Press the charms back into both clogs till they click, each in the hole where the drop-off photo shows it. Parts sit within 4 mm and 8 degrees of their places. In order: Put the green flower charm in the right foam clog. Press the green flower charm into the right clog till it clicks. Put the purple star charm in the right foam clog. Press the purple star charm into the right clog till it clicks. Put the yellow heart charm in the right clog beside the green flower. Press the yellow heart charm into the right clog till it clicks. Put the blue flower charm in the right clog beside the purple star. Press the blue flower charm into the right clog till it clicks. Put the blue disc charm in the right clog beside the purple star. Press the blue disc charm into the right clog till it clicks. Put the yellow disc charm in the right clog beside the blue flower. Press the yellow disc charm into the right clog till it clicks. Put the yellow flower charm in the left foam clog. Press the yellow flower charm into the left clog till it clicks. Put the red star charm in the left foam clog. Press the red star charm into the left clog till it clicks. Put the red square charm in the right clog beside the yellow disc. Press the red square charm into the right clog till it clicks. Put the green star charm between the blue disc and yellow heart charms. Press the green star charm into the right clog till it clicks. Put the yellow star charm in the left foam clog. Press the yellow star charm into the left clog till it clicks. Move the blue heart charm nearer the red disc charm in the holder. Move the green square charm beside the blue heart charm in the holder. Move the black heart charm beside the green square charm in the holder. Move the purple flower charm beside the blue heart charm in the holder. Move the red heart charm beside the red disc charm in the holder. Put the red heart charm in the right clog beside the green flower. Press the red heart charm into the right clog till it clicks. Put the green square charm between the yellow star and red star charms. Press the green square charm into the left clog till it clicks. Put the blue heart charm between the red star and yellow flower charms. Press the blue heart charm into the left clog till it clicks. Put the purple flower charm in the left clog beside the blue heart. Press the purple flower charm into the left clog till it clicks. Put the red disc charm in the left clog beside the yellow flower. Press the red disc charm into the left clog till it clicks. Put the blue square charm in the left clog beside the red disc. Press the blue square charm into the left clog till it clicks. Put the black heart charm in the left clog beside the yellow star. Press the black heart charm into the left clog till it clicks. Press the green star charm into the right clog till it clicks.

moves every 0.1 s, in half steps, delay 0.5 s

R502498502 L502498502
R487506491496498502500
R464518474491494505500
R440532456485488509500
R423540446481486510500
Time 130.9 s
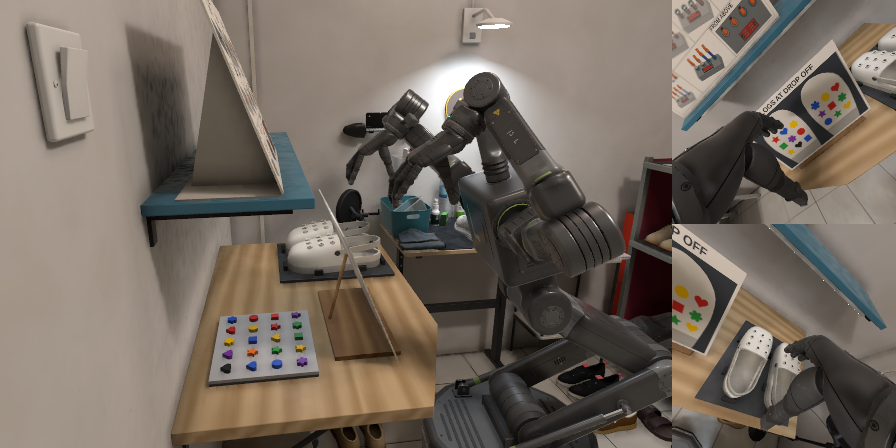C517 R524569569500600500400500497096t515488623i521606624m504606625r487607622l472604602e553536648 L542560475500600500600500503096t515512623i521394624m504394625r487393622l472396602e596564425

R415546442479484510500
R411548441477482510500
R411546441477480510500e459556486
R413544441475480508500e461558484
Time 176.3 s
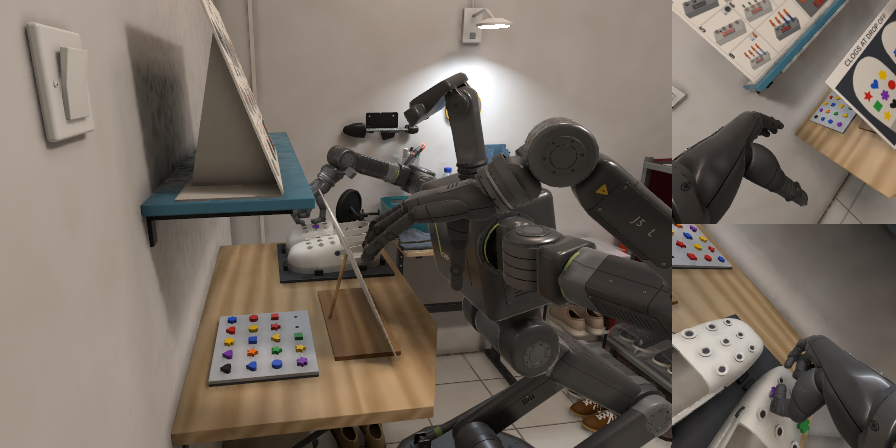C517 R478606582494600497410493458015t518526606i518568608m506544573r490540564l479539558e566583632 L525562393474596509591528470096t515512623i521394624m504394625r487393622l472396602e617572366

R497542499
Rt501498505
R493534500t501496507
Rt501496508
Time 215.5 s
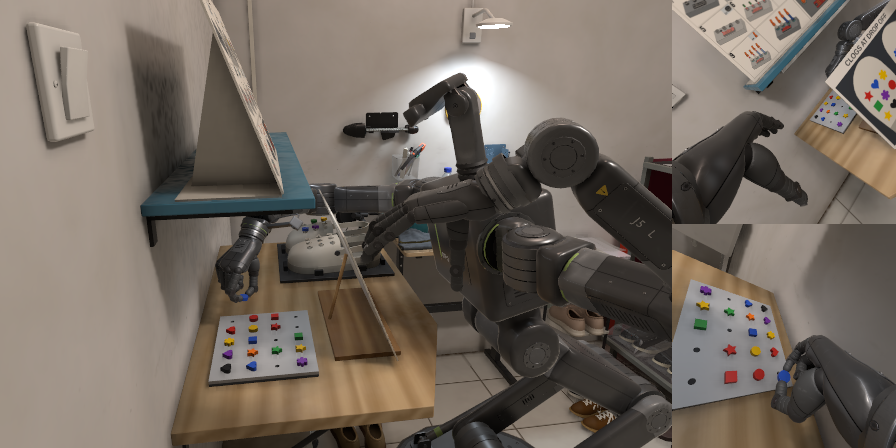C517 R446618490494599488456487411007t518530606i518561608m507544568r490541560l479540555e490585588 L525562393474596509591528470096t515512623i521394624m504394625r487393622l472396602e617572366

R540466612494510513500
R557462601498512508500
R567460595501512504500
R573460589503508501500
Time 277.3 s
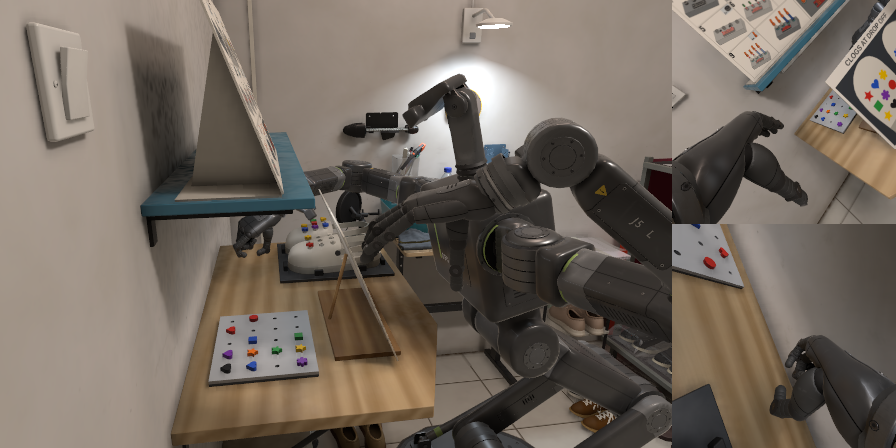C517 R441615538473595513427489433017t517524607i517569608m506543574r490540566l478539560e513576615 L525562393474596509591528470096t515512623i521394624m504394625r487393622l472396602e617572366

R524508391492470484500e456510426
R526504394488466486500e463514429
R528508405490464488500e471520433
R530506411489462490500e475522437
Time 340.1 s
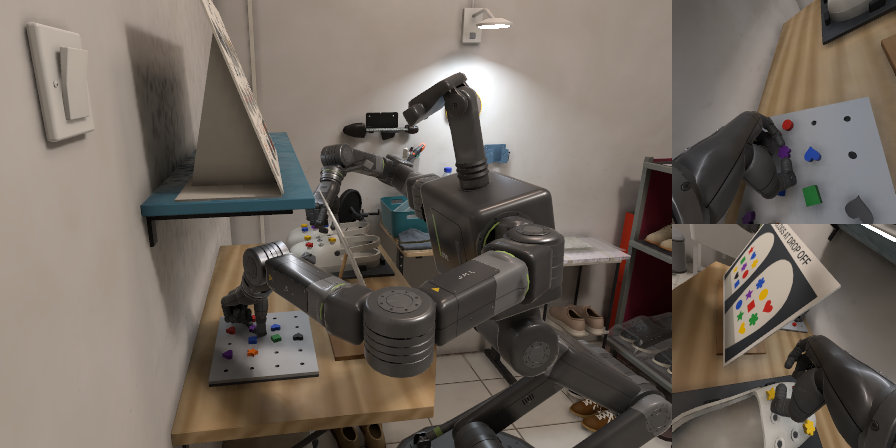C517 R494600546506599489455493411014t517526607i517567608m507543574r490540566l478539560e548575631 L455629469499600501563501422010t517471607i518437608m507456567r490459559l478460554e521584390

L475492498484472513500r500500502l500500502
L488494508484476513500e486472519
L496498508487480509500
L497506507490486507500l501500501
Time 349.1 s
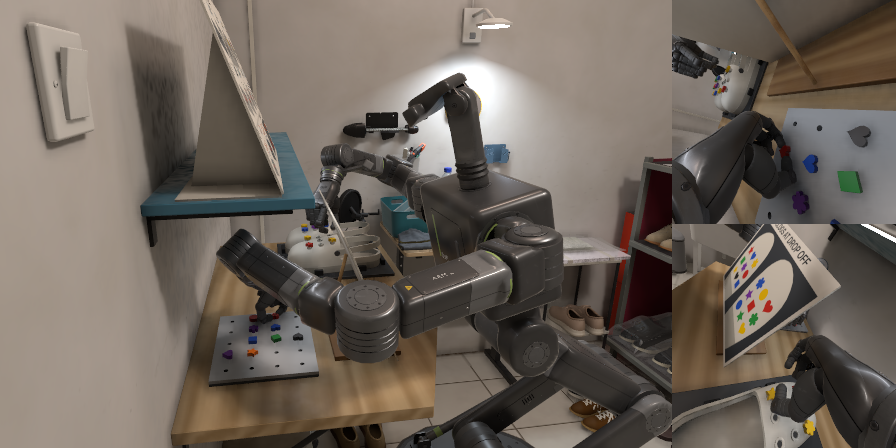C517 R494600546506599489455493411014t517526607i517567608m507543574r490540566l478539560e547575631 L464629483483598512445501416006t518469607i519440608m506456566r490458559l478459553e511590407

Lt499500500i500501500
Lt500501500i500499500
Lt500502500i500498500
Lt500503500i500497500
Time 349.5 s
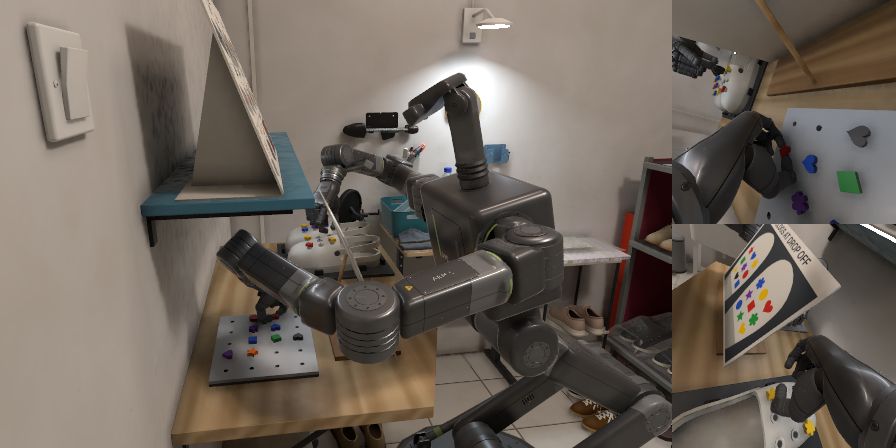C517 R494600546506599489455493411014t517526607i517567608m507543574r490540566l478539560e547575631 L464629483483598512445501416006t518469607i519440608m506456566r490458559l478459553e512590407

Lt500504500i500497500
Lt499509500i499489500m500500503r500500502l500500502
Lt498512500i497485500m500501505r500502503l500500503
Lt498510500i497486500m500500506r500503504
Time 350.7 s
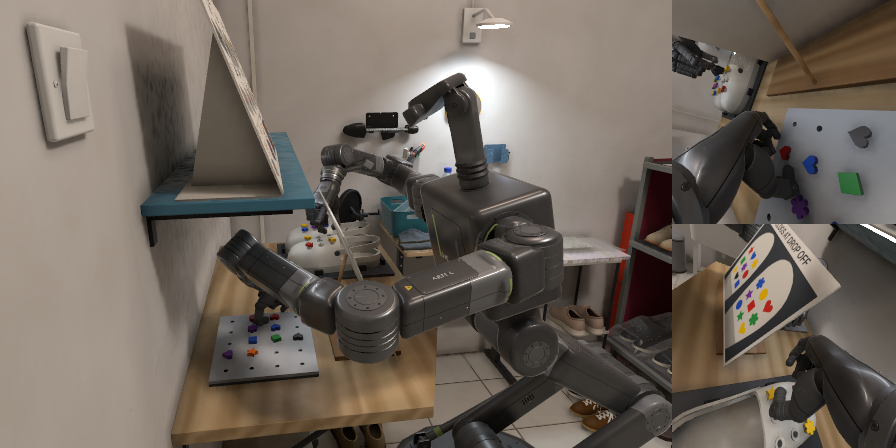C517 R494600546506599489455493411021t517521607i517572608m507543574r490540566l478539560e547575631 L464629483483598512445501417027t517481606i516422607m506456573r490461563l478459557e511590407

R478498488480476513500 L526464430504470492500e543486427
R474502486478474514500 L532468414506464491500e557488412
R471504481477474513500 L535472408506462491500l501500500e566492411
R468508473478472510500 L535474408506460491500e572498417
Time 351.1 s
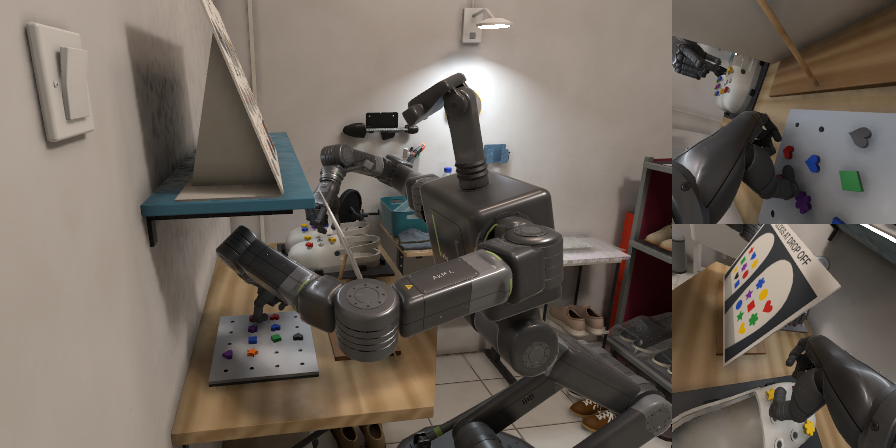C517 R494600546505599489456492411022t517521607i517572608m507543574r490540566l478539560e547575631 L464626482483598512446501416025t517482606i516426607m506456574r490460566l478460558e512588407

R464510464478470510500 L533476409506460491500e577496423
R462512449482466509500 L535476408506462491500e582494427
R462514434487464506500 L535476408507462493500e586492434
R460516421493464504500 L534474406507460493500
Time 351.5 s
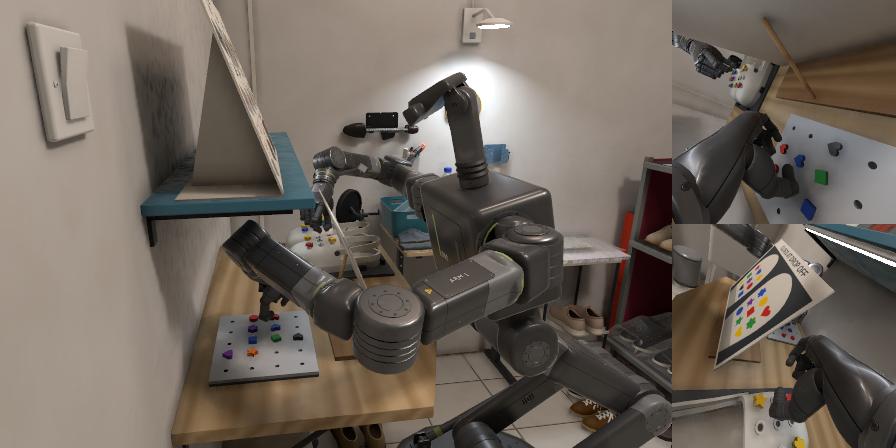C517 R488600543500597475473476407022t517521607i517572608m507543574r490540566l478539560e546576631 L469619468485598512466506406024t516480606i516427607m506456574r490460566l478461559e523586388

R459516412501464504500 L534472406507460493500
R464520409509464506500e379520417 L537474407508462495500
R468520408514466507500e387508409 L538474408507462496500
R473520412517468508500e401500404 L537472407507460496500
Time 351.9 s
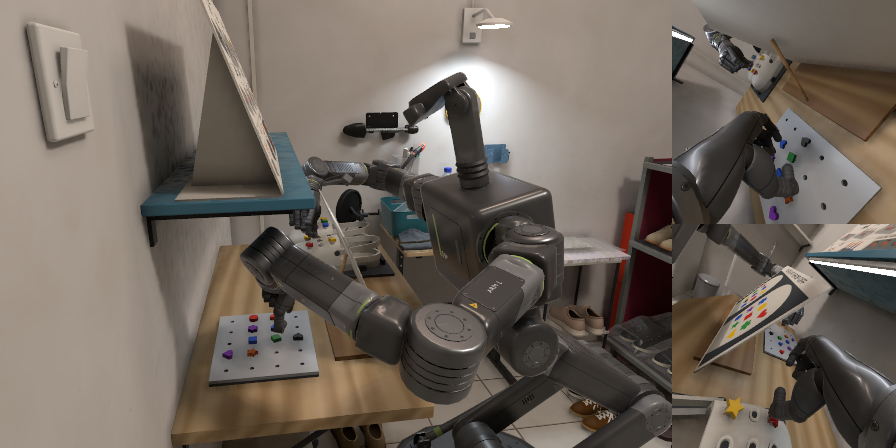C517 R482602536501593463492463407022t517521607i517572608m507543574r490540566l478539560e536578628 L475615452487598512490511401023t516480606i516427607m506456574r490460566l479461559e535585377

R479520421518468510500 L535470408509460496500
R484520429518468510500 L536472409511462498500
R488522431518468510500 L536474412511462498500
R489522436517468511500 L534476418509464499500
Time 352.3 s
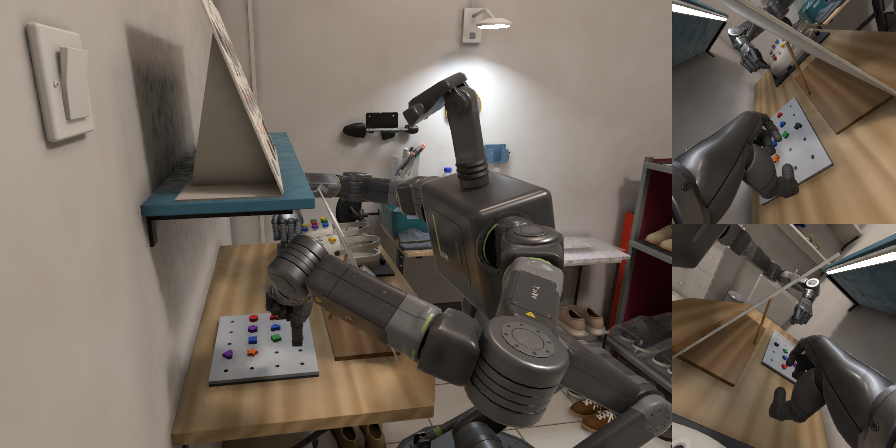C517 R473607517509593465520464409022t517521607i517572608m507543574r490540566l478539560e507585611 L482609431488598514521517404023t516480606i516427607m506456574r490460566l479461559e559583364

R492522441515468512500 L528478426507468500500
R494524447514468510500e463490412 L524482441507474500500
R495524448512466511500e469488413 L519486456506480501500
R495524453511468510500 L513490472503488501500
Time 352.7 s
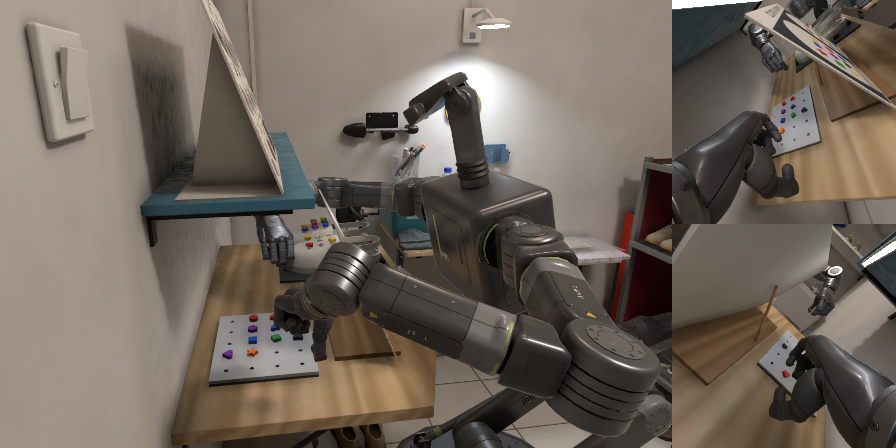C517 R468611502510597479542477412022t517521607i517572608m507543574r490540566l478539560e492584591 L489604412486597517547522414023t516480606i516427607m506456574r490460566l479461559e579580360

R497524459508472509500
R497524471507480507500
R498526482503484505500
R501520490502490503500
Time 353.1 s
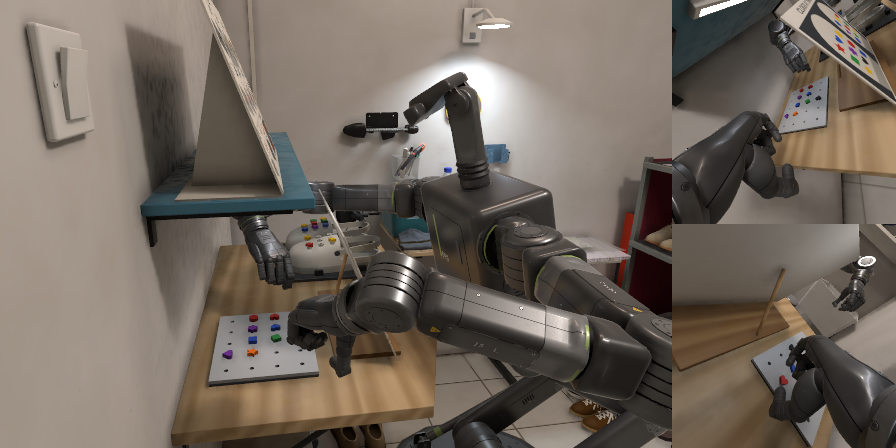C517 R466617490507599491562489423022t517521607i517572608m507543574r490540566l478539560e484583573 L495600398482596519564527428023t516480606i516427607m506456574r490460566l479461559e592578360

R501510497
hold
R501498502
hold
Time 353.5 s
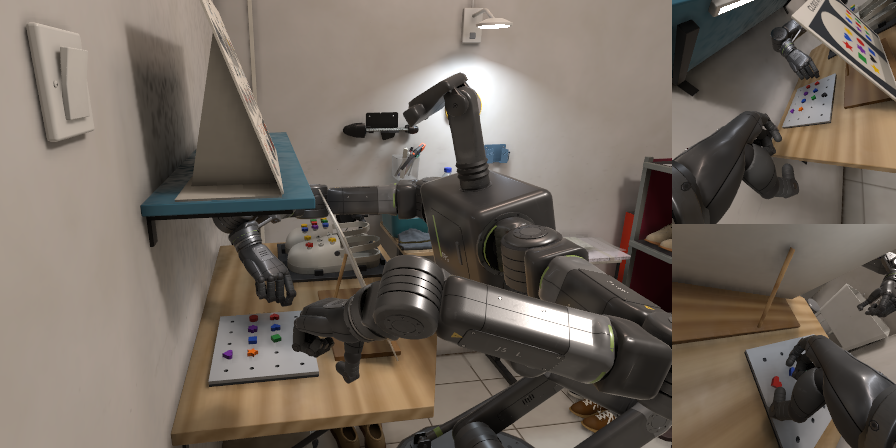C517 R465621483502600498575497434022t517521607i517572608m507543574r490540566l478539560e482583563 L496599395481596520566527430023t516480606i516427607m506456574r490460566l479461559e593578360

L501498502
hold
R502498503
L501498504
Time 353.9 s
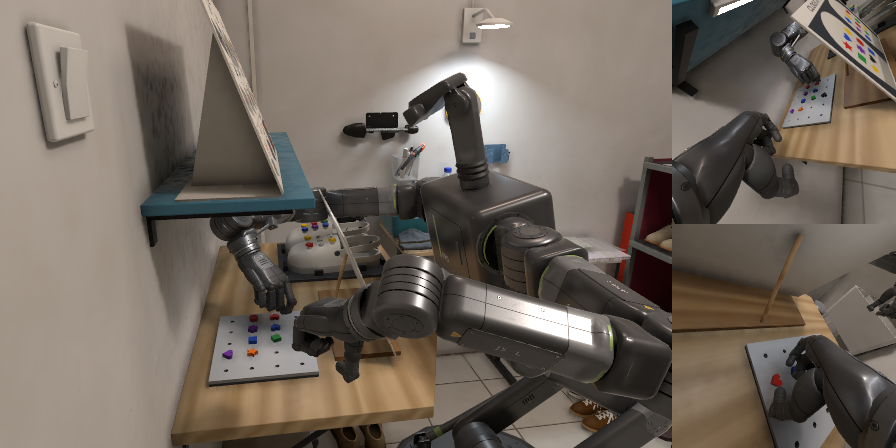C517 R465624481501600499578498437022t517521607i517572608m507543574r490540566l478539560e481584560 L496599395481596519566527430023t516480606i516427607m506456574r490460566l479461559e593578360

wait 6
R501516504500494500500t500505500i500495500
R501530504500488500500
R501530504500488500500i500495500
R499514503t500502500i500495500
Ri500495500
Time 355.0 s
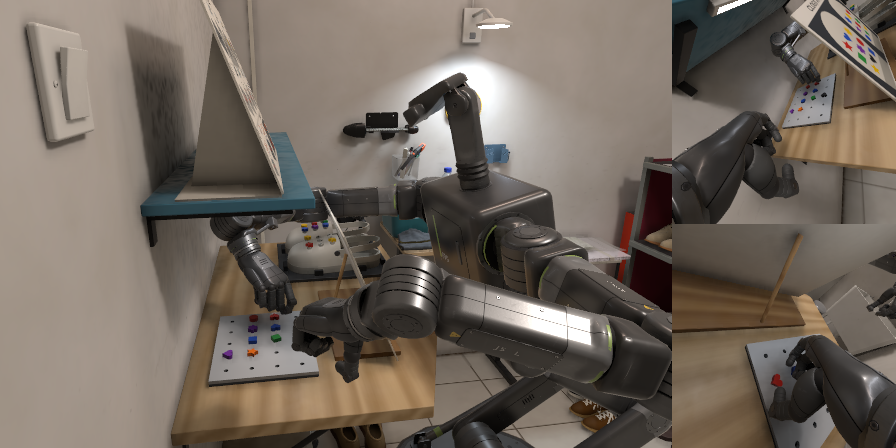C517 R465624481501600499578498437022t517521607i517572608m507543574r490540566l478539560e481584560 L495599395481596519566527430023t516480606i516427607m506456574r490460566l479461559e593578360

Rt500502500i500495500 L502496503
Rt501503500i501495500
Rt501504500i501495500
Rt500504500i500500499
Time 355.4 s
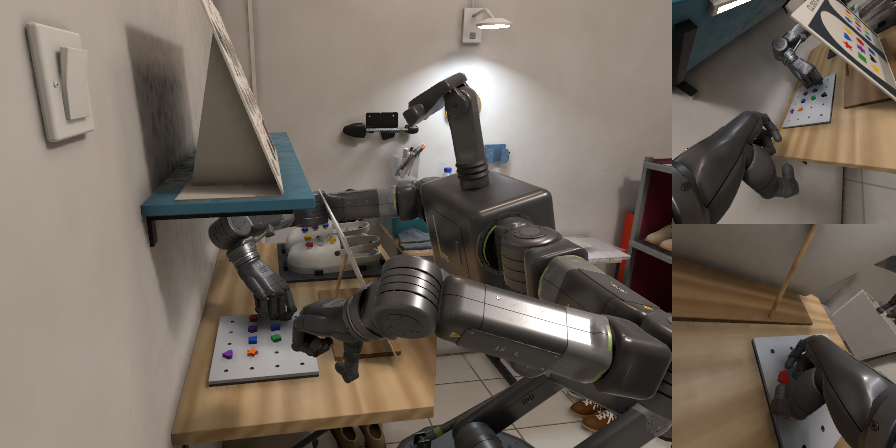C517 R465629482501600499582498442014t517526607i517566608m507543574r490540566l478539560e481586559 L495599395481596519566527430023t516480606i516427607m506456574r490460566l479461559e593578360

Rt500504500i500501500
Rt500500499i500498499
Rt500501499i501494499m500500498r500500498l501500498
Rt500500499i501494498m500500497r500500497l501500497
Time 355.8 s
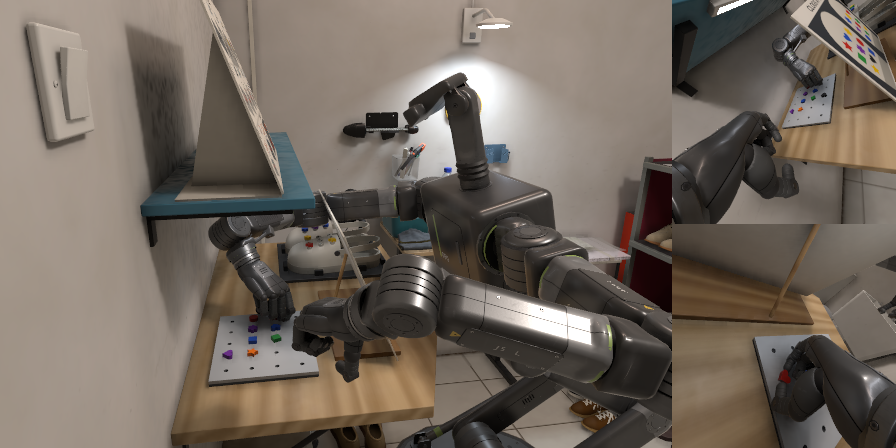C517 R465629482501600499582498442009t517529607i518562608m507543574r490540566l478539560e481586559 L495599395481596519566527430023t516480606i516427607m506456574r490460566l479461559e593578360

Rt500501499m500500497
Rt500502499m500500497r500500497l500500497
Rm500500497r500500497
R502492503m500500497l500501498
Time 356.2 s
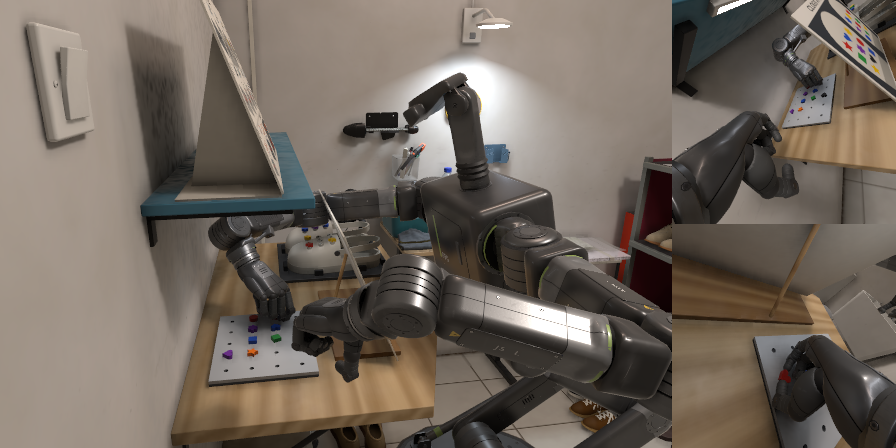C517 R465630482501600499582498442007t517531606i518561608m507543574r490540566l479539559e481586559 L495599395481596519566527430023t516480606i516427607m506456574r490460566l479461559e593578360

R502482503500502500500t500501499m500500497r500501498
R504466509498506501500e499482513
R505458518496510501500m500501499r500501498l500501499e503478529
R509462532494520502500
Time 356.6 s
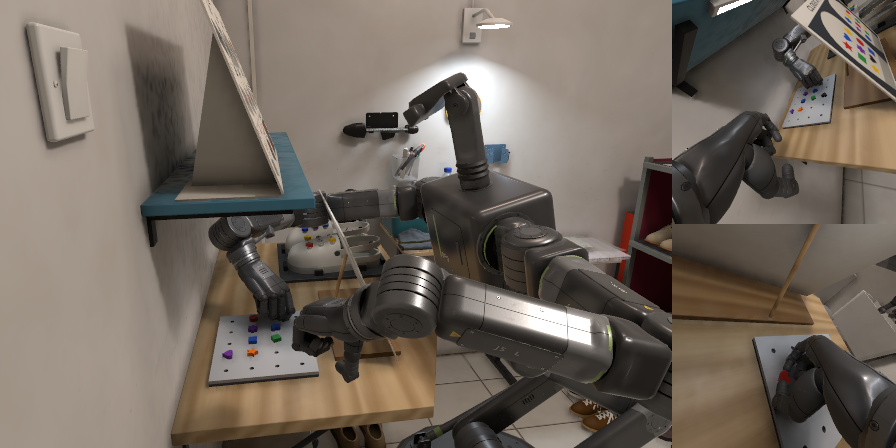C517 R465630482501600499582498442006t517531606i518560608m507543570r490540562l479539556e481586559 L495599395481596519566527430023t516480606i516427607m506456574r490460566l479461559e593578360

R514470546491528501500
R515482555489534502500
R516488557489536502500
R517490556489538502500
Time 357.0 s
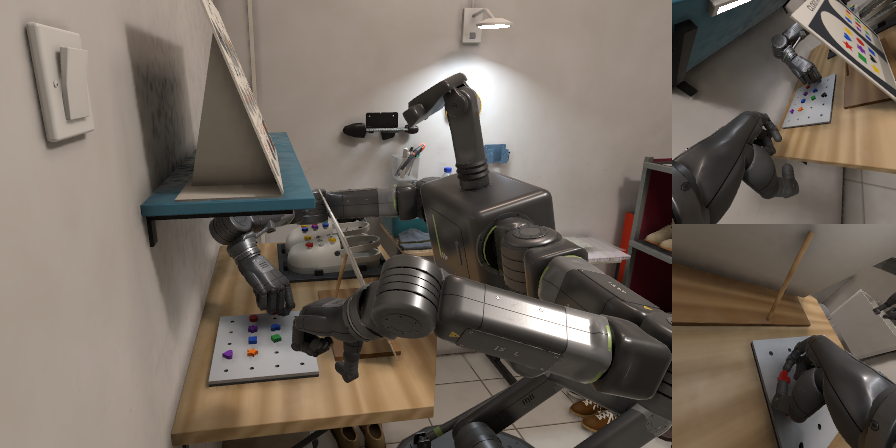C517 R465625483501600498579498439006t518531606i518560608m507544567r490541560l478540554e482584562 L495599395481596519566527430023t516480606i516427607m506456574r490460566l479461559e593578360

R517490556489538502500
R518490557491536504500e549496590
R518490557491536504500e554492586
R518488557492536505500
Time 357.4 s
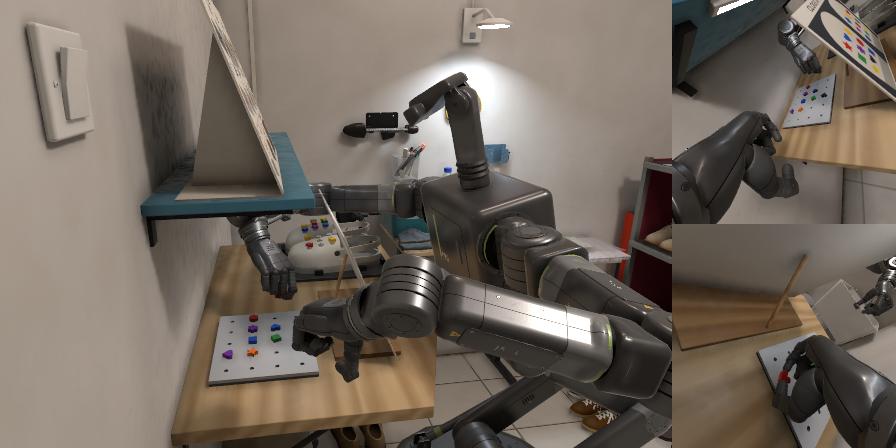C517 R467621491498600493567495426006t518531606i518560608m507544567r490541559l478541554e485583575 L495599396481596519566527430023t516480606i516427607m506456574r490460566l479461559e593577360

R518486557493538504500
R520480559493538504500
R521478561496538505500
R522474562498538504500
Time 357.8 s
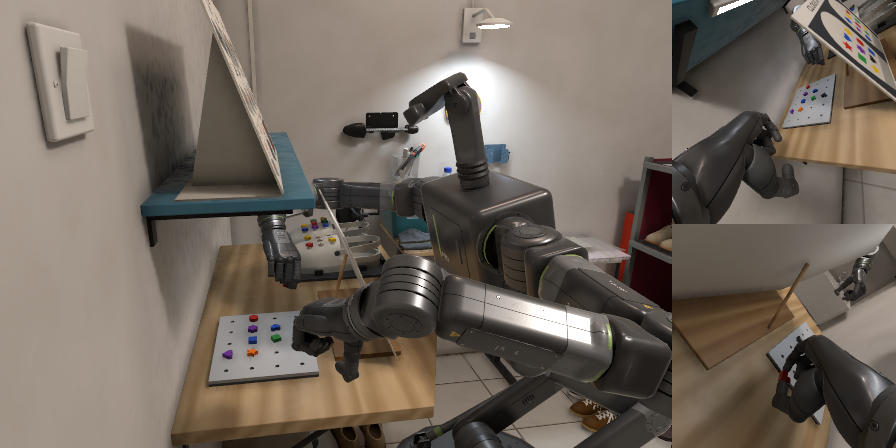C517 R471619504492599486543491410006t518531606i518560608m507544567r490541559l478541554e496583598 L495599396481596519566527430023t516480606i516427607m506456574r490460566l479461559e593578360

R521468565502538503500
R518464572504538502500
R517460580507536500500
R513458592508534497500
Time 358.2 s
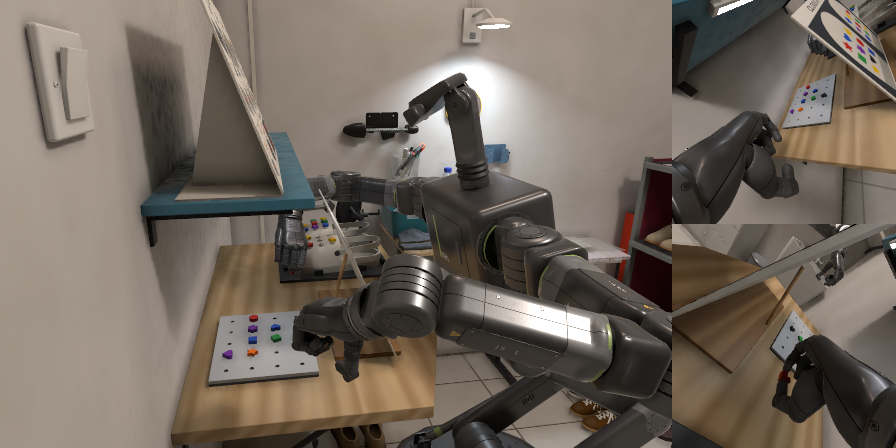C517 R474615515485598485518488402006t518531606i518560608m507544567r490541559l478541554e510581613 L495599396481596519566527430023t516480606i516427607m506456574r490460566l479461559e593578360

R508454600510532493500
R503460606511530491500
R496466608508528490500
R491476611505528489500
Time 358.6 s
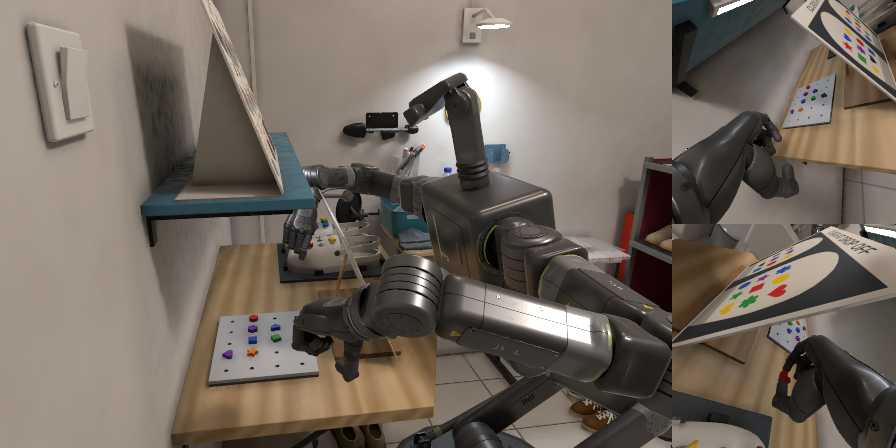C517 R478609530480598492492490401006t518531606i518560608m507544567r490541559l478541554e525578623 L495599396481596519566527430023t516480606i516427607m506456574r490460566l479461559e593578360

R488482613504526488500
R485490613502524489500
R484496614498524489500
R483502612496524491500e542506509
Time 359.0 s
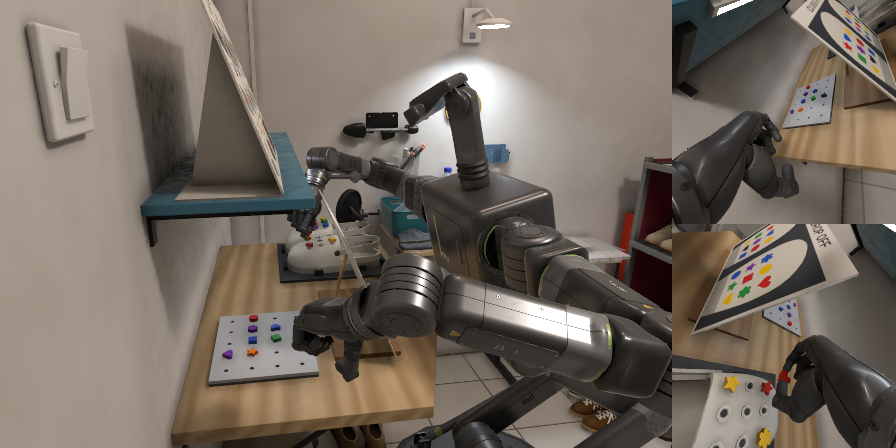C517 R478601551485599502470497405006t518531606i518560608m507544567r490541559l478541554e539576629 L495599396481596519566527430023t516480606i516427607m506456574r490460566l479461559e593578360

R483504609495522492500e532510505
R485506598494520494500
R490508583495518496500
R492512560496514498500
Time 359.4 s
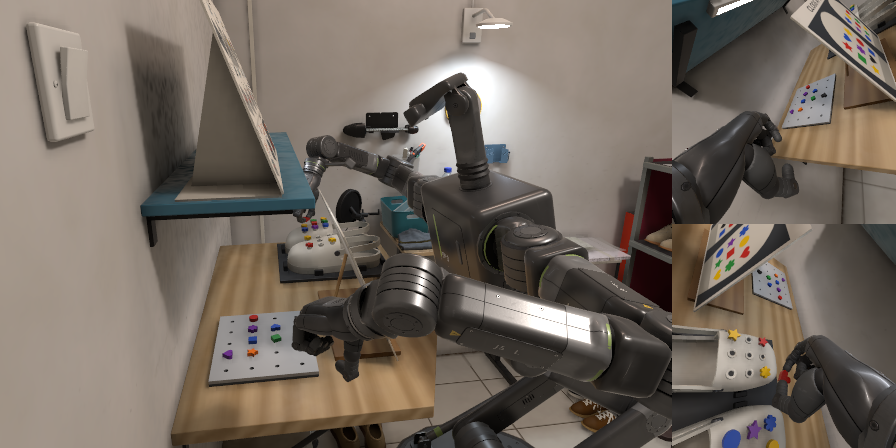C517 R476599574493600504454500411006t518531606i518560608m507544567r490541559l478541554e550576632 L495599396481596519566527430023t516480606i516427607m506456574r490460566l479461559e593578360

R494514542498508497500
R497510521499504498500
hold
hold
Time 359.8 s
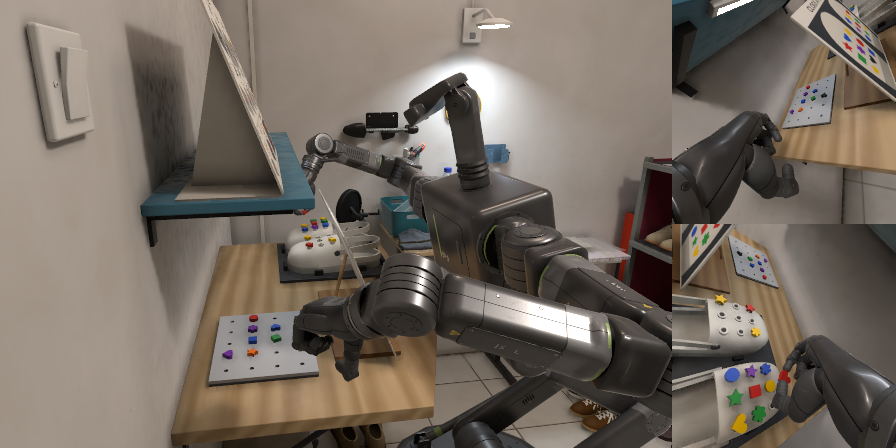C517 R473600593498600500441499419006t518531606i518560608m507544567r490541559l478541554e556577632 L495599396481596519566527430023t516480606i516427607m506456574r490460566l479461559e593578360

hold
hold
hold
R501498497
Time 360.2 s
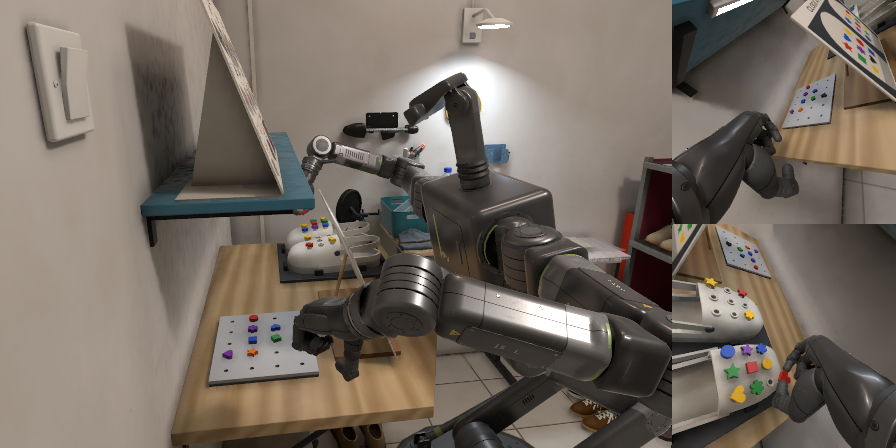C517 R472603599499600498438498422006t518531606i518560608m507544567r490541559l478541554e557577632 L495599396481596519566527430023t516480606i516427607m506456574r490460566l479461559e593578360

hold
R501498497
hold
hold
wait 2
